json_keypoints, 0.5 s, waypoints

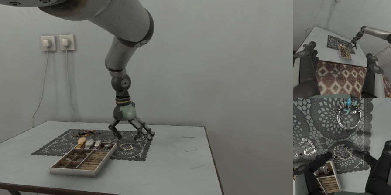R 566 -599 34, 0 -7 -100, -76 -65 5, 51, tips 0 -34 134, 23 103 129, 0 34 137, -23 103 129. L 487 0 326, 49 -84 -24, -74 -54 40, 126, tips 0 76 145, 23 -74 147, 0 -74 147, -23 -74 147. Camera -135 -221 359, 81 -55 -19, -57 -82 -3
{"right": {"points": [566.5, -590.2, 154.1, 593.3, -575.5, 32.8, 539.5, -621.5, 36.0], "thumb": [0.0, -34.2, 133.7], "index": [23.0, 102.5, 129.2], "middle": [0.0, 34.4, 137.2], "ring": [-23.0, 102.6, 129.1]}, "left": {"points": [428.3, 100.6, 354.5, 433.2, -39.8, 355.4, 541.1, 39.5, 297.1], "thumb": [0.0, 75.8, 144.9], "index": [23.0, -74.1, 146.5], "middle": [0.0, -74.1, 146.5], "ring": [-23.0, -74.1, 146.5]}}

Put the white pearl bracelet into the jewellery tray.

{"right": {"points": [571.5, -592.1, 130.6, 595.4, -580.1, 9.4, 543.8, -617.1, 12.2], "thumb": [0.0, -32.2, 131.1], "index": [23.0, 100.2, 131.5], "middle": [0.0, 26.4, 129.9], "ring": [-23.0, 99.9, 131.8]}, "left": {"points": [428.0, 100.6, 354.4, 432.9, -39.8, 355.5, 540.9, 39.5, 297.3]}}
